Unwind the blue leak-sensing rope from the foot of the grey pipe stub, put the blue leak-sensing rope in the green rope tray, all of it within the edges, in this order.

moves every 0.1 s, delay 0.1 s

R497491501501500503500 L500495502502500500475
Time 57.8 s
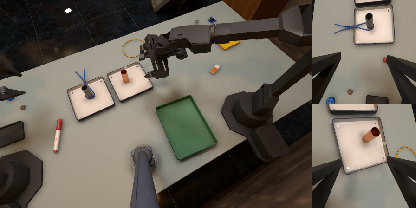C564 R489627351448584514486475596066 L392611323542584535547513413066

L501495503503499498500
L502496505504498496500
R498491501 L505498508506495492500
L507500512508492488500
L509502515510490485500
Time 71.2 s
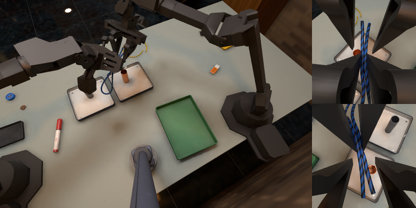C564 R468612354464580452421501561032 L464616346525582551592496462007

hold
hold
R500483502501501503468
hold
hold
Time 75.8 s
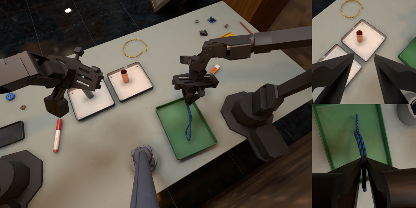C564 R527631312477588459404474497006 L453605323523583551593497462030

R500509498494502503500
R500518501491505503500
R500528507491506502500
R499535514493505502500
R498538518
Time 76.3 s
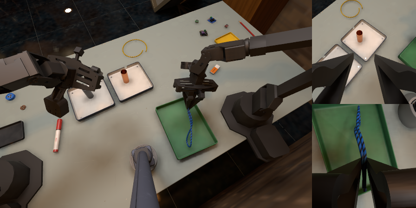C564 R528637312474584452404471502006 L453605323523583551593497462030

R497539520
R497535517499502500500
R497530511
R498523506
R499516503
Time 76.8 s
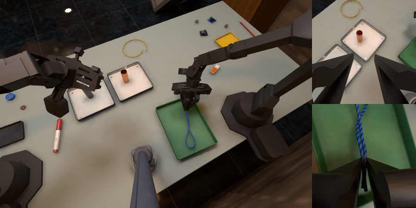C564 R527652318473583451404471504006 L453605323523583551593497462030

R499509503
hold
R499501502
hold
hold
R499499501499501501526
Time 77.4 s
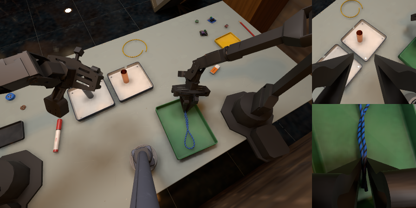C564 R527656318473583451404471505006 L453605323523583551593497462030

hold
hold
hold
R499499501500500500500
hold
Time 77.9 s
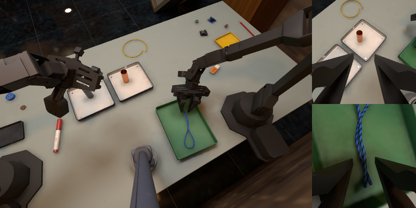C564 R527656318472582450404471505032 L453605323523583551593497462030

R500493502
R499483503500500501500
R499468508
R499450515502501504500
R503438523
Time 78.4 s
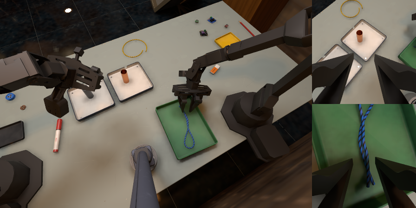C564 R528653318474582449404473505032 L453605323523583551593497462030

R507433529
R510438529503500503500
R510448526
R508462518
R504475511
